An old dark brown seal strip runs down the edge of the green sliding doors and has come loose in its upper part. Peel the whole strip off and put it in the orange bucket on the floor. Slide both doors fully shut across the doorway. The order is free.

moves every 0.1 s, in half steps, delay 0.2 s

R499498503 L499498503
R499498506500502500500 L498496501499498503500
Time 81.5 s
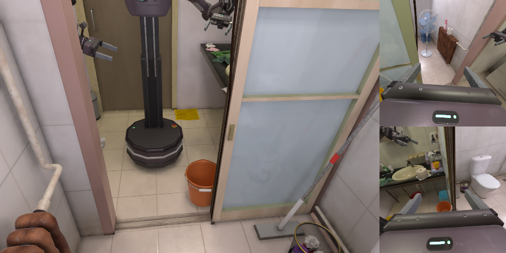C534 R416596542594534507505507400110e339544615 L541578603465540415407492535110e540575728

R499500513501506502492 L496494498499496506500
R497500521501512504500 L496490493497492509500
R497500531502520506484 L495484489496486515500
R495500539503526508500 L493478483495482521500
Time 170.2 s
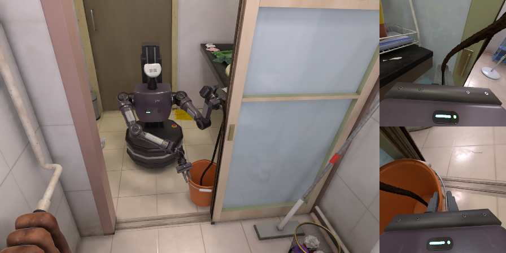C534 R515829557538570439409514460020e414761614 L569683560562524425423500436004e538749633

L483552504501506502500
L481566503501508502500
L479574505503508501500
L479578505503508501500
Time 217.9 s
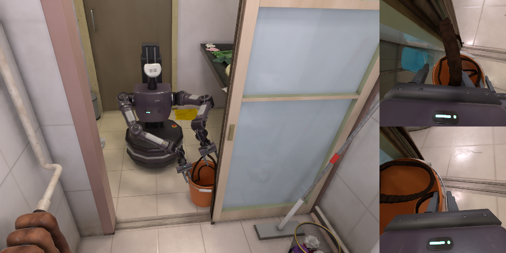C534 R515829557537570439409513460020e414761614 L554776553541589480410536477068e541706637

L483468511492500498500e504474517
L477454516489500498506e505464525
L473442521486500497500e505456533
L470436523484500498500e505454535
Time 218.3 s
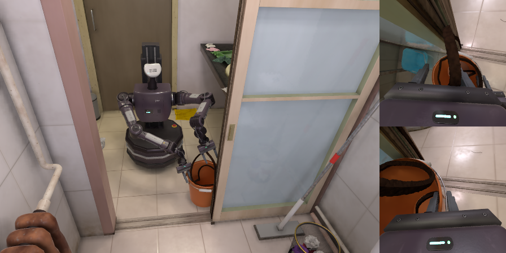C534 R515829557537570439409513460020e414761614 L550770555542587474410536475074e543701642

L467434522484500498500e503456537
L467434522483500497504e499458537
L468434524483500497500e500466536
L470436523484500498500e498468533
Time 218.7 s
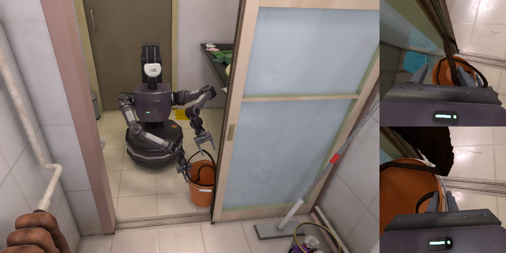C534 R515829557537570439409513460020e415761615 L544756560543582463411534470078e544691651

L472440519486500497500e492464532
L475450517488500496500e487466528
L482464512492500498500e492478520
L488476508496500501500
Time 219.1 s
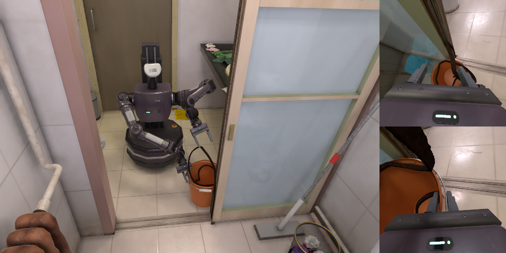C534 R515829557537570439409513460020e415761615 L538743564545577454411532467078e543683659

L493490504497500499500
L497496502
hold
hold
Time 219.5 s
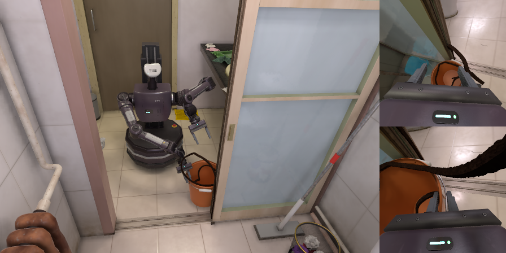C534 R515829557537570439409513460020e415761615 L536741565545576452411531466078e543682660

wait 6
L498496501497496502500
L500496500494492506500
L500494500489484512500
L500494500484478516496
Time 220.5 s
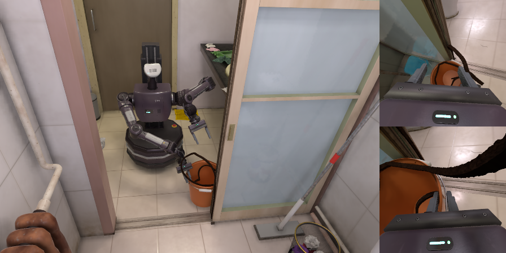C534 R515829557537570439409513460020e415761615 L536741565545576452412528463078e543682660

L500492500481474515500
L502492499480474516494
L502492499481474518500
L502492499481472518500
